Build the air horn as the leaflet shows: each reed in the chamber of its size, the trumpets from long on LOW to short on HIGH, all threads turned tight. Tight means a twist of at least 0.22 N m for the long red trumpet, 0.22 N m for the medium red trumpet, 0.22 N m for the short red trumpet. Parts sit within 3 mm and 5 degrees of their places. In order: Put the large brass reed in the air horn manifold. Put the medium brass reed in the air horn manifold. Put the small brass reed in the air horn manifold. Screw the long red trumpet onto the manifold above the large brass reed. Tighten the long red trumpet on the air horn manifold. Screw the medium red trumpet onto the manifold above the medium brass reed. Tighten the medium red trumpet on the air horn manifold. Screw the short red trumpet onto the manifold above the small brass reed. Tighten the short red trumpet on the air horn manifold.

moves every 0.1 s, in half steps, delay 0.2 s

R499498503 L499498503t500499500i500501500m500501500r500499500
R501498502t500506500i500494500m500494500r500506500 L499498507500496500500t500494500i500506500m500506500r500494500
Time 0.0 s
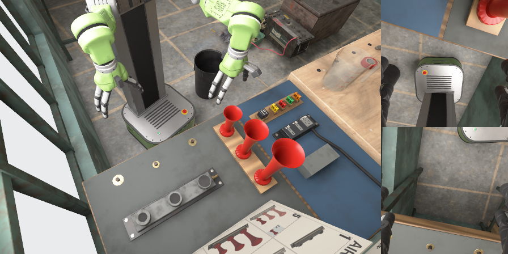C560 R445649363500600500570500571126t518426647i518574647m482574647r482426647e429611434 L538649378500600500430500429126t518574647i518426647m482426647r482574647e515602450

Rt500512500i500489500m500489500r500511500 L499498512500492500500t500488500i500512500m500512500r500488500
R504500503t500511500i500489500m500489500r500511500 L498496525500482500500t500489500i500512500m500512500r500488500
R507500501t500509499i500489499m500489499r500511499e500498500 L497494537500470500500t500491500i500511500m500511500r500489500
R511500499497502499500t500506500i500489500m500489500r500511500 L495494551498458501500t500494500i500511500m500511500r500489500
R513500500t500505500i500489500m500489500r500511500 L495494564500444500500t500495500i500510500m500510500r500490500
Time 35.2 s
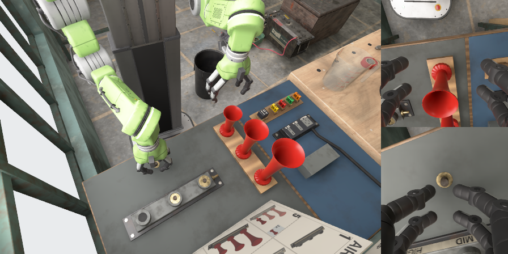C560 R475669311501600496598500522019t518482647i518518647m482518646r482482647e430622375 L533639364500600500594500535084t518550647i518450647m482450647r482550647e515604434

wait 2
R499504503
R501508502
R500516500
R500524500t500504500i500497500m500498500r500503500
R501526502t500506500i500495500m500495500r500505500
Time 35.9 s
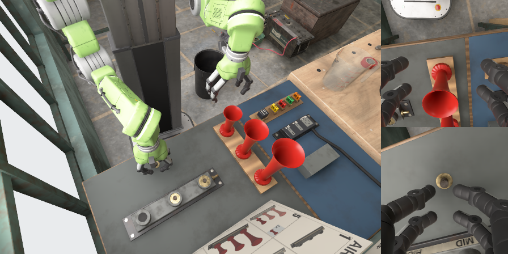C560 R476670311501600496598500522019t518482647i518518647m482518646r482482647e430623375 L533639364500600500594500535084t518550647i518450647m482450647r482550647e515604434

R501520502t500506500i500495500r500505500
R499514503i500495500m500495500r500505500
R498508501t500502499i500498499m500499499r500502499
R498504501t500506497i500492497m500494497r500507497
Rt500509496i500487494m500489495r500511495
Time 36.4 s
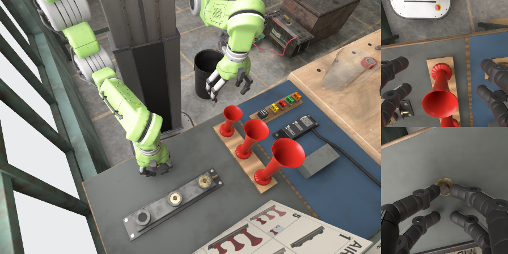C560 R476676311501600496598500522009t518488647i518513647m482513646r482488647e430623375 L533639364500600500594500535084t518550647i518450647m482450647r482550647e515604434

Rt500510495i500485493m500488495r500512494
Rt500511495i500484493m500490496r500510495
R500494500
R500484500
R499472494
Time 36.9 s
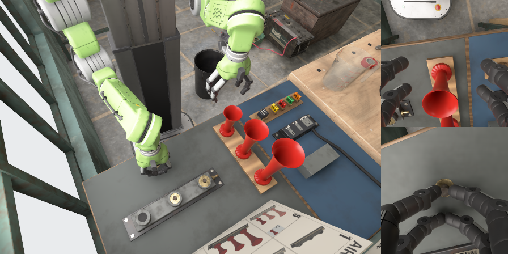C560 R476676311501600496598500522006t518490646i518512646m482507643r482495643e430623375 L533639364500600500594500535084t518550647i518450647m482450647r482550647e515604434

R497464484
R495460465
R493460443
R493460424501502502500
R491460411
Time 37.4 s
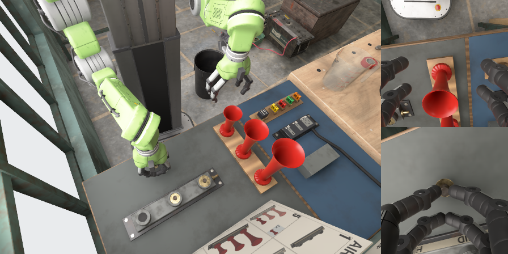C560 R475668306501600496598500522006t518490646i518512646m482506643r482495643e433622370 L533639364500600500594500535084t518550647i518450647m482450647r482550647e515604434

R490464408
R488470408
R490476417
R491480425
R493486437
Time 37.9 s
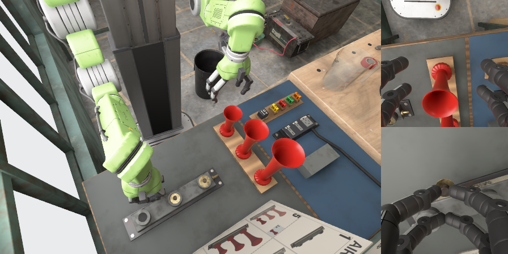C560 R473659282501600497598500521006t518490646i518512646m482506643r482495643e441616350 L534639364500600500594500535084t518550647i518450647m482450647r482550647e515604434

R493492448
R493498457
R495500467
R497504479
R498504490
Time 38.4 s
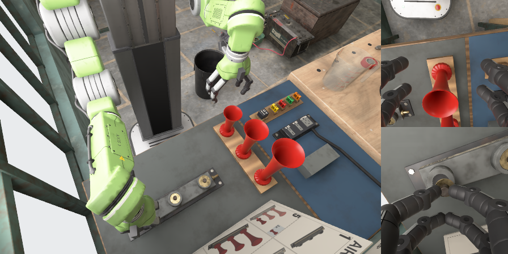C560 R471657267500600497598500521006t518490646i518512646m482506643r482495643e444611338 L533639364500600500594500535084t518550647i518450647m482450647r482550647e515604434

R499502498
hold
hold
hold
hold
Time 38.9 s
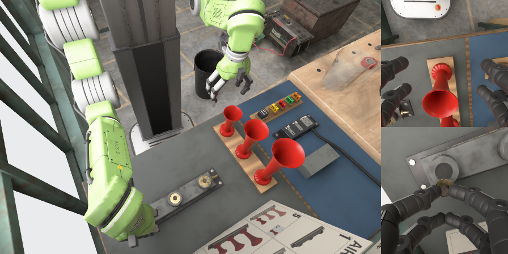C560 R471658264501600496598500521006t518490646i518512646m482506643r482495643e444611337 L533639364500600500594500535084t518550647i518450647m482450647r482550647e515604434

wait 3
R500500504
R499504507
R498510510
R497516512
R496520515
R495522513
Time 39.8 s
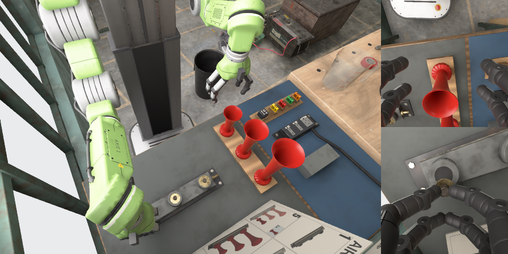C560 R471660266500600496598500521006t518490646i518512646m482506643r482495643e443612339 L533639364500600500594500535084t518550647i518450647m482450647r482550647e515604434

R498520510
R500516504
R500510504
R497506504
R499506503
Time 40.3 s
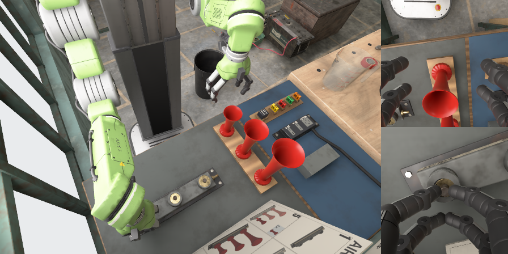C560 R470665268501600496598500521006t518490646i518512646m482506643r482495643e442614341 L533639364500600500594500535084t518550647i518450647m482450647r482550647e515604434

R501506502
R500504500
R497504499
R496504500
R495504503
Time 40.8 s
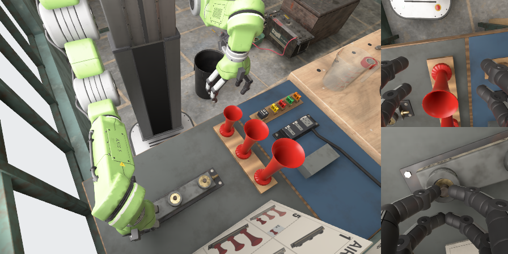C560 R470665268501600496598500521006t519490646i518512645m482506643r482495643e443614341 L533639364500600500594500535084t518550647i518450647m482450647r482550647e515604434

R497504504
R498504505
R500504504
R501504502t500508497i500489496m500494498r500506498
Rt500503499i500496499m500498499r500502499
R499504503t500499500i500501500m500501500r500499500
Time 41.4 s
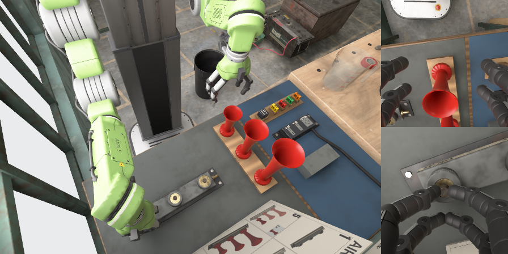C560 R470665268501600496598500521006t518489646i518511645m482506643r482495643e442614341 L533639364500600500594500535084t518550647i518450647m482450647r482550647e515604434

Rt500499500i500502500r500499500
Rt500498500i500502500m500502500r500498500
Rt500497500i500503501m500502500r500498500
Rt500496500i500503501r500498500
Ri500504501
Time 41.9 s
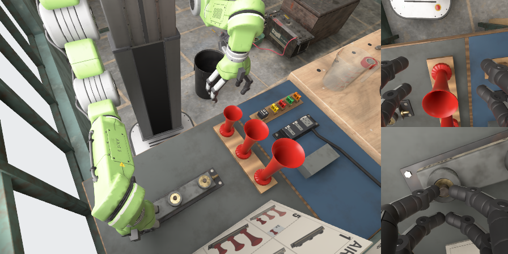C560 R470665268501600496598500521009t519488646i518513645m482508644r482493644e442614341 L534639364500600500594500535084t518550647i518450647m482450647r482550647e515604434

Rt500497501
Ri500505502
Ri500505502
R499500503i500505502
R497496504i500506502
